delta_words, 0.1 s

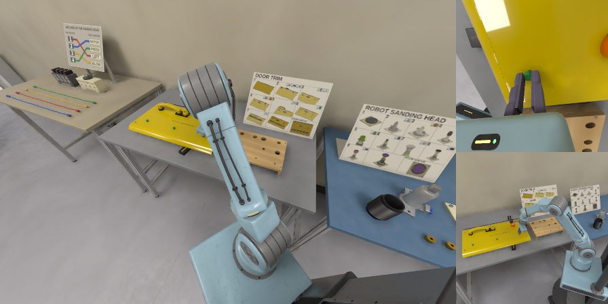R -122 516 618, -31 94 12, 37 0 93, 12. Head -30 47. Camera 596, 0 73 68, 100 0 0

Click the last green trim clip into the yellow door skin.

R down 12 close 6
